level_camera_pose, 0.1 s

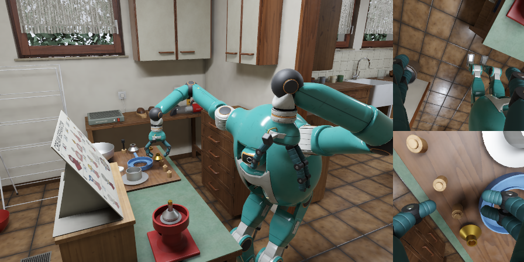R -218 584 1315, 0 100 -2, -100 0 1, 58, tips 0 -38 136, 12 37 137, -12 37 137. L 210 328 616, 0 100 1, -68 -1 74, 126, tips 0 75 145, 12 -74 147, -12 -74 147. Base. Camera 685, 0 32 95, 100 1 0
R446646579500600498400500501058t500500500i500500500m500500500 L553582404500600501432499574126t500500500i500500500m500500500 B500500500

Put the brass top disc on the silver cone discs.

R442648593500600498400500504058 L552582404500600501432499574126
